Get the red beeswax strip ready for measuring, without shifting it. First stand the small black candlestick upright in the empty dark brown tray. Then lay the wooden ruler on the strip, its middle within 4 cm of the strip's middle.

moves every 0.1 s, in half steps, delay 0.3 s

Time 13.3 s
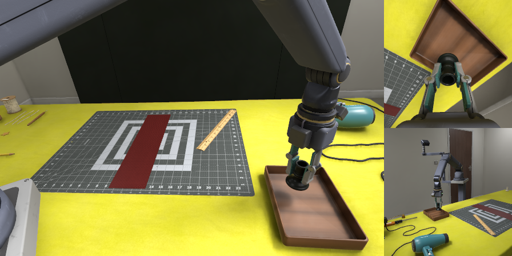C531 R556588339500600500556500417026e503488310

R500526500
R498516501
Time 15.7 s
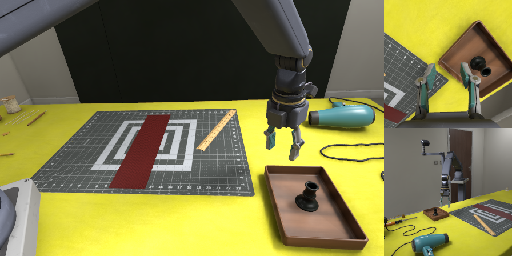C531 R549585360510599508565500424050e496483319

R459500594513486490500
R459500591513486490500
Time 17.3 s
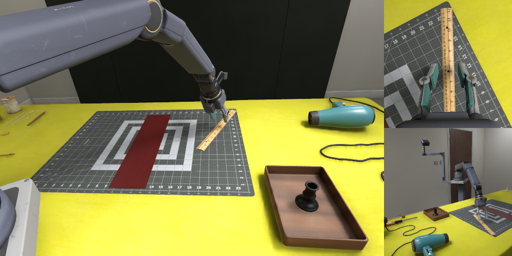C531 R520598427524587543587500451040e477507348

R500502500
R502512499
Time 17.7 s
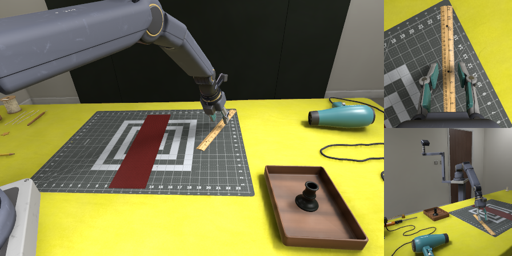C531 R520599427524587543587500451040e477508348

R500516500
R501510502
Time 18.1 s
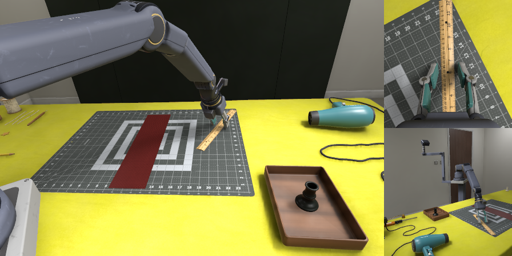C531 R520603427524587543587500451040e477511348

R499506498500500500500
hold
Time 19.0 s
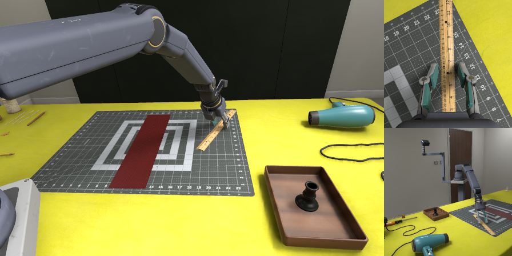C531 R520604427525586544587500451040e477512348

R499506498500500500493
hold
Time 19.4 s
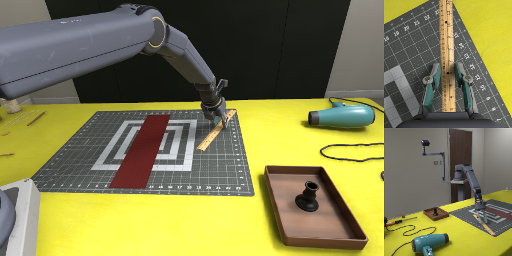C531 R520604427525586544587500451030e477512348

hold
hold
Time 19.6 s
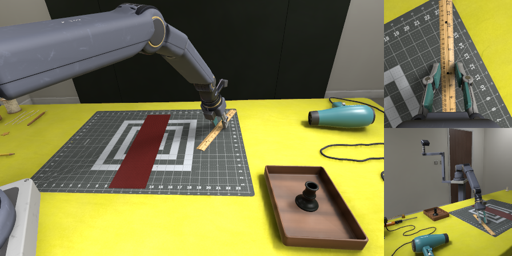C531 R520604427525586544587500451030e477512348

R499498498
R499486498
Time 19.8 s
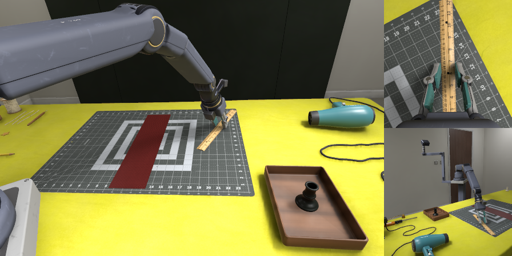C531 R520604427525586544587500451028e477512348

R500466500
R500450500
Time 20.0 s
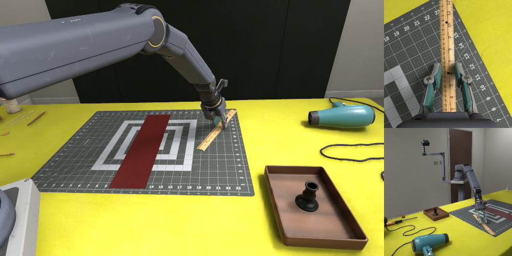C531 R520604427525586544587500451027e477512348

R500458500
R500480500
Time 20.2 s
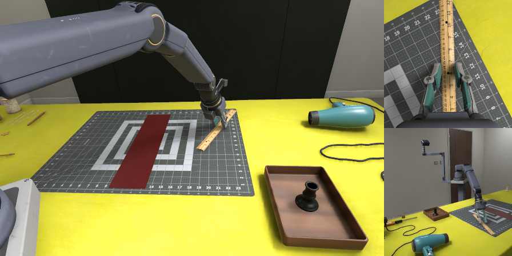C531 R520603427525586544587500451027e477510348

hold
hold
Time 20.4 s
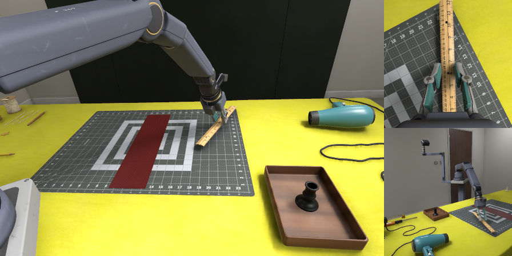C531 R520597427525586544587500451027e477506347

R473500491500496500500
R442498484500492500500
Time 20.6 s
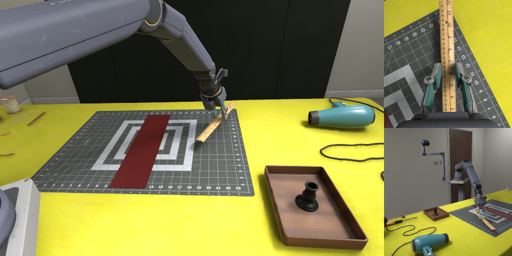C531 R520595427525586544587500451027e477504347

R420498478500488500500
R408498472500484500500
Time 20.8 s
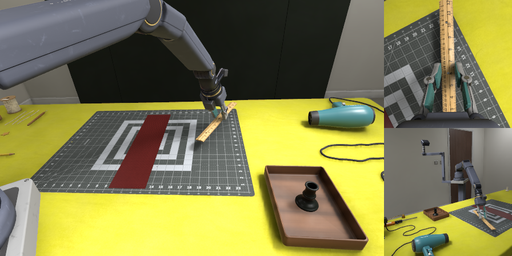C531 R520595427525586544587500451027e477504347

R403498471498480501500
R400498471498480501500
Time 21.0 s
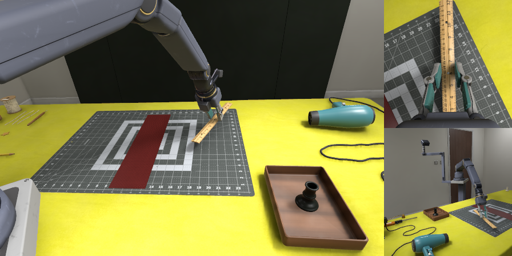C531 R514595425523586545589500454027e475499347

R400498471500480500500
R400498471500478500500
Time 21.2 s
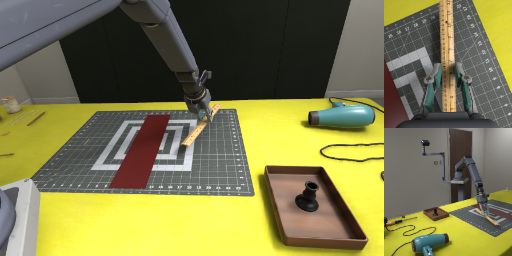C531 R503594422521586546591500459027e471492347

R400500471498478501500
R403502471498480501500
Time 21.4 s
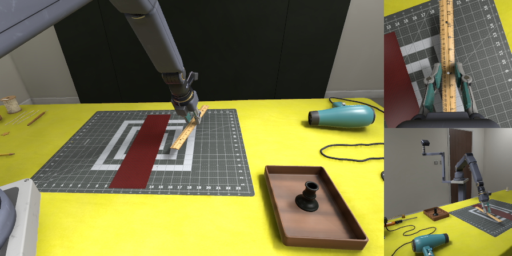C531 R492594418517586547594500466027e467487347

R409506473498482501500
R419512476500484500500
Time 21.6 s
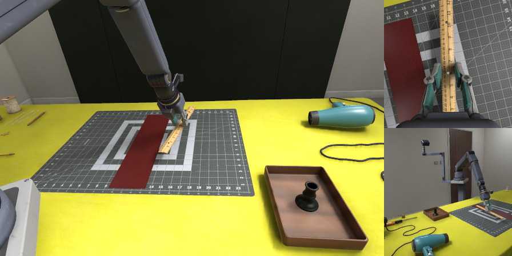C531 R481594415513586549597500474027e462482347

R437524480500488500500
R456532485498492501500
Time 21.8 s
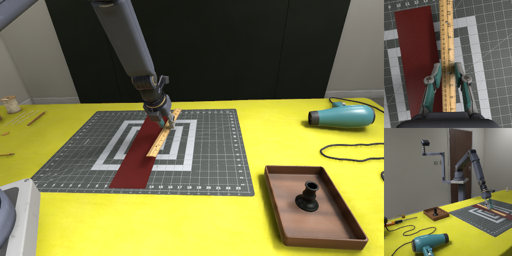C531 R470594411509586550598500482027e457479348

R477532493
R490526497500498500500
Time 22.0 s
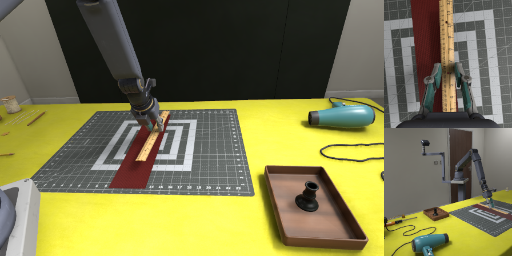C531 R461595409506586550599500488027e452478349

R497518500
R500512500
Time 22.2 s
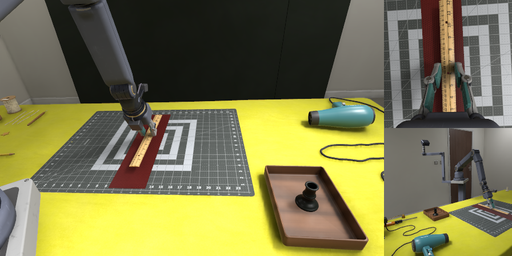C531 R456599407504586550600500491027e449480350

hold
R500502500
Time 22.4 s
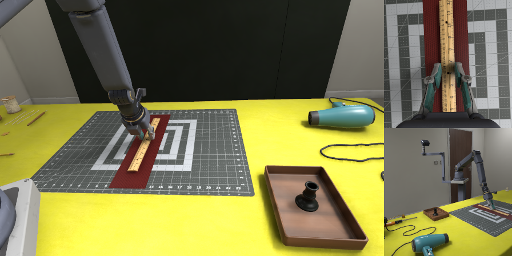C531 R455602407504587550600500492027e448483352

hold
hold
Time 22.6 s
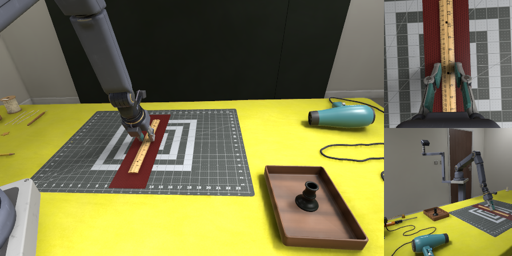C531 R455603407504586550600500492027e448484352

R500500500500500500514
hold
hold
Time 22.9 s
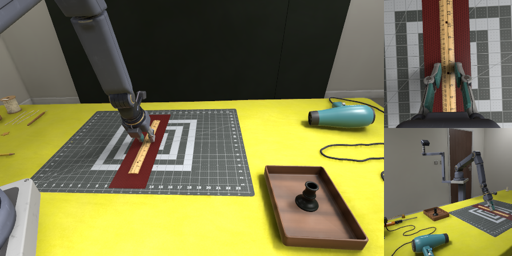C531 R455603407504586550600500492027e448484352

hold
hold
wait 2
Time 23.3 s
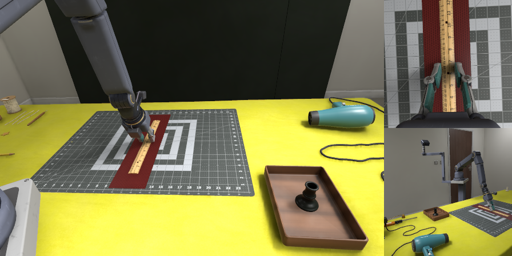C531 R455603406504586550600500492028e448484352

hold
R498496501
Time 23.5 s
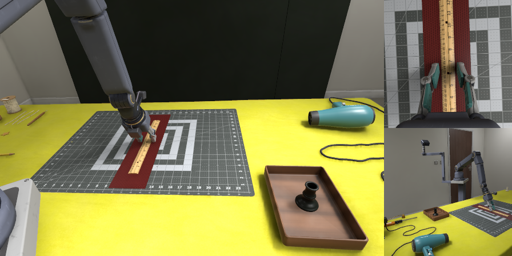C531 R455603406504586550600500492040e448484352

R500478500
R500458497
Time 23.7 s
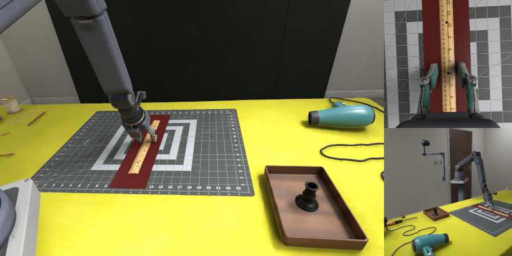C531 R455603406504587550600500492041e448484352

R500440493
R499426488
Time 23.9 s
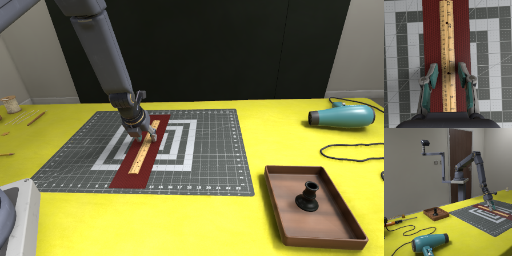C531 R454602407504586550600500492041e448484352

R498424481
R499430478
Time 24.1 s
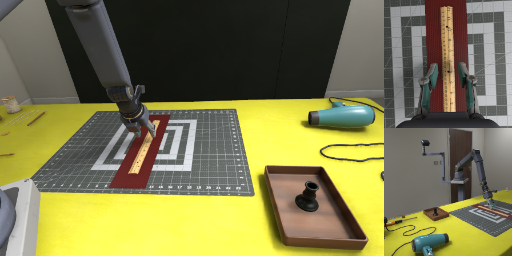C531 R454597406504586550600500492041e448480350

R498442481
R498456484
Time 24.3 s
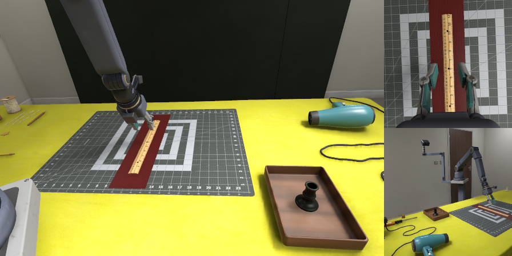C531 R454588404504586550600500492041e448473346

R500476490
hold
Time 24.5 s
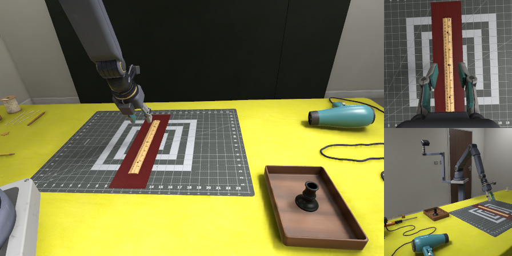C531 R454580402504586550600500492041e448466341

hold
hold
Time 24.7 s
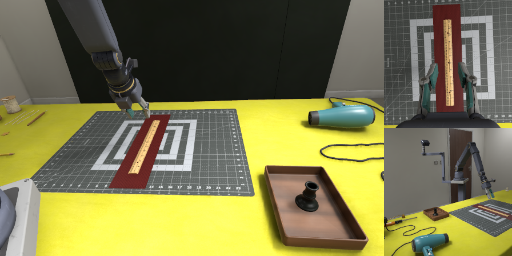C531 R454576400504586550600500492041e447462337

hold
hold
hold
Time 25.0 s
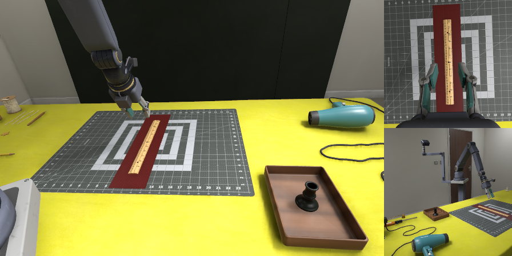C531 R454576400504587550600500492041e447461336

hold
R500498500
hold
R500500500
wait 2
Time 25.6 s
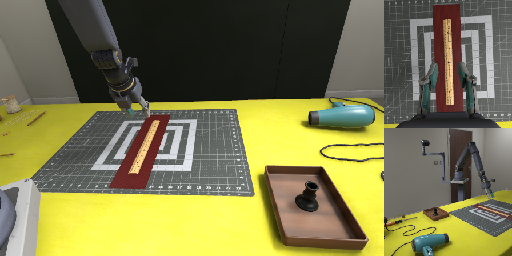C531 R454576400504586550600500492041e448461336

hold
hold
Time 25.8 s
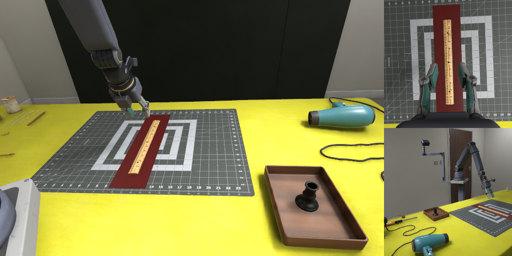C531 R454576400504587550600500492041e448461336

hold
hold
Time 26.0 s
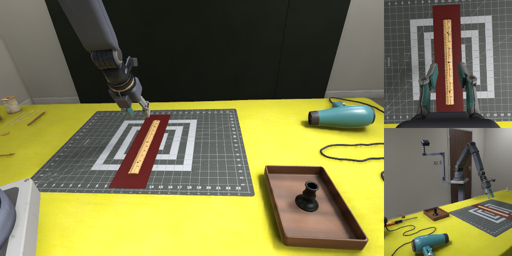C531 R454576400504586550600500492041e448461336

hold
hold
